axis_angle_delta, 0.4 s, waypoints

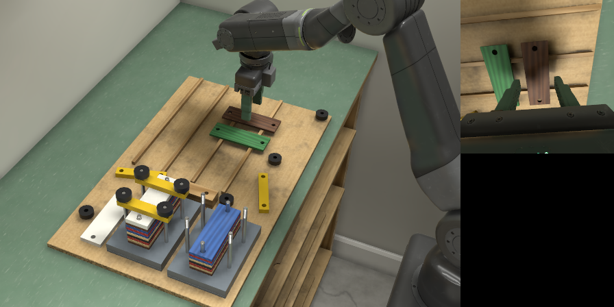R 586 -236 62, 0 0 -100, 1 -100 0, 56. Base. Camera 153 911 1008, 29 -69 -66, -91 -41 3

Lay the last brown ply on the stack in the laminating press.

position: 0.0 -0.1 -2.7; rotation: 0.61 0.79 0.03 0.1
base: 0.0 0.0 0.0
